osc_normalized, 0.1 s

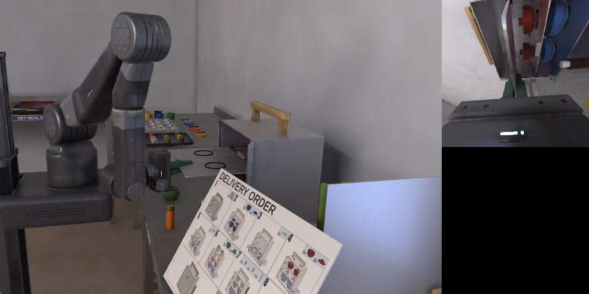R 389 -108 972, 91 42 1, 1 0 -100, 4. Base. Camera 173 -1202 1306, 27 93 -24, 96 -27 3

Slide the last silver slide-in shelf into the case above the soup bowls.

[0.015, 0.008, -0.001, 0.000, -0.003, -0.007, 0.99, 0.000, 0.000, 0.000]
